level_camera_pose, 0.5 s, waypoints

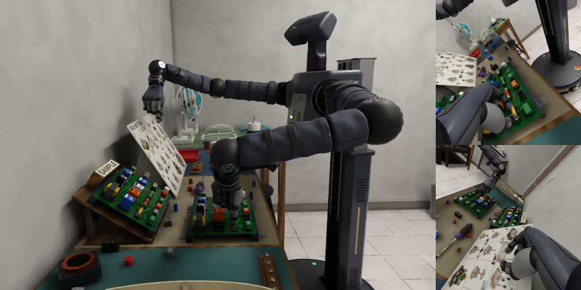R -234 137 1144, 0 100 0, -2 0 -100, 8, tips 15 31 124, 15 63 126, 7 44 74, -10 40 66, -21 39 59. L 30 349 705, 0 100 0, -1 0 -100, 4, tips 16 -32 123, 16 -59 124, 6 -43 73, -10 -40 65, -22 -39 59. Base. Camera 401, -1 21 98, 100 3 0
R442534536500600500498500400008t500500500i500500500m500500500r500500500l500500500 L508587426500600500499500400004t500500500i500500500m500500500r500500500l500500500 B500500500

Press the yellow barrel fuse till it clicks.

R441535536500600500498500400008m500500501r500500501 L508592426500600500499500400000t500496500i500502500m500500498r500500498l501500498
